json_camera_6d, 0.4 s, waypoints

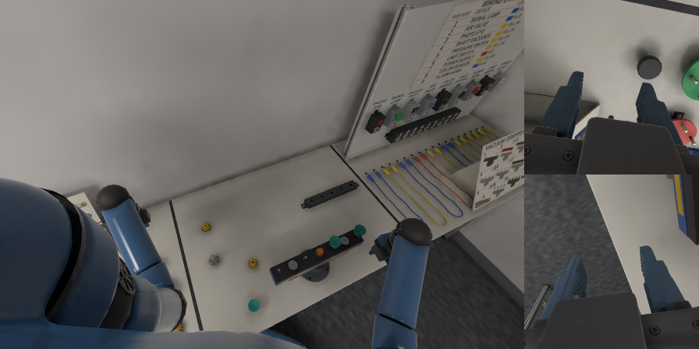R 387 288 781, 0 62 78, -25 -76 60, 58. L -402 203 815, 0 62 78, 40 72 -57, 58. Base. Camera 908, 0 -62 -78
{"right": {"position": [0.387, 0.288, 0.781], "rotation": [-0.967, 0.200, -0.155, -0.253, -0.758, 0.601], "gripper": 0.058}, "left": {"position": [-0.402, 0.203, 0.815], "rotation": [0.917, -0.312, 0.249, 0.399, 0.718, -0.570], "gripper": 0.058}, "base": [0.000, 0.000, 0.000]}

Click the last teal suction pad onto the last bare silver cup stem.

{"right": {"position": [0.385, 0.287, 0.780], "rotation": [-0.967, 0.202, -0.153, -0.253, -0.758, 0.601], "gripper": 0.058}, "left": {"position": [-0.404, 0.204, 0.815], "rotation": [0.917, -0.314, 0.247, 0.400, 0.718, -0.570], "gripper": 0.058}, "base": [-0.028, 0.030, 0.000]}
